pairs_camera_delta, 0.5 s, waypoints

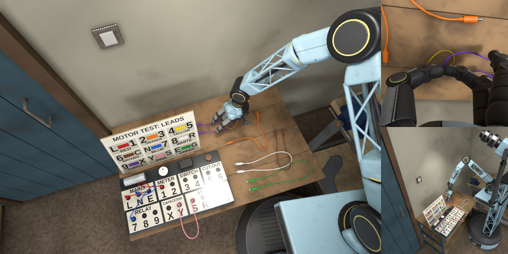R 219 -36 1218, 3 42 91, -95 30 -11, 0, tips 0 -12 159, 30 95 176, 0 6 162, -30 94 177. Camera 1172, -6 -42 -91

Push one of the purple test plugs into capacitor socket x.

position x=+31 y=-52 z=+39 rotation rx=+0.3 ry=+1.9 rz=+0.6 grip=+1 thumb thumb_x=+0 thumb_y=+13 thumb_z=-9 index index_x=+0 index_y=+0 index_z=+0 middle middle_x=+0 middle_y=-23 middle_z=-17 ring ring_x=+0 ring_y=+0 ring_z=+0
